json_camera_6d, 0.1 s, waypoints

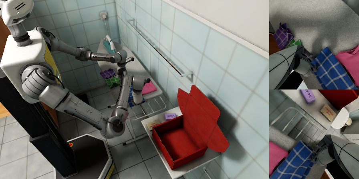R 3 68 1259, -31 8 95, 23 97 -1, 0, tips 18 45 133, 24 58 135, 7 54 135, -11 52 131. L -73 -54 1390, 24 97 -1, 32 -8 -94, 0, tips 18 -48 132, 25 -60 135, 7 -59 134, -11 -56 131. Base. Camera 999, -6 -71 -70
{"right": {"position": [0.003, 0.068, 1.259], "rotation": [0.924, -0.213, 0.318, 0.226, 0.974, -0.006], "gripper": 0.000, "thumb": [0.018, 0.045, 0.133], "index": [0.024, 0.058, 0.135], "middle": [0.007, 0.054, 0.135], "ring": [-0.011, 0.052, 0.131]}, "left": {"position": [-0.073, -0.054, 1.390], "rotation": [0.918, -0.222, 0.329, 0.318, -0.084, -0.944], "gripper": 0.000, "thumb": [0.018, -0.048, 0.132], "index": [0.025, -0.060, 0.135], "middle": [0.007, -0.059, 0.134], "ring": [-0.011, -0.056, 0.131]}, "base": [0.000, 0.000, 0.000]}

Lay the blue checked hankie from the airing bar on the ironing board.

{"right": {"position": [-0.011, 0.081, 1.263], "rotation": [0.915, -0.143, 0.378, 0.167, 0.985, -0.032], "gripper": 0.000, "thumb": [0.018, 0.054, 0.129], "index": [0.024, 0.052, 0.132], "middle": [0.006, 0.050, 0.133], "ring": [-0.011, 0.052, 0.131]}, "left": {"position": [-0.085, -0.041, 1.395], "rotation": [0.911, -0.155, 0.383, 0.374, -0.088, -0.923], "gripper": 0.000, "thumb": [0.018, -0.055, 0.129], "index": [0.023, -0.054, 0.132], "middle": [0.006, -0.057, 0.133], "ring": [-0.011, -0.056, 0.131]}, "base": [-0.001, 0.000, 0.000]}
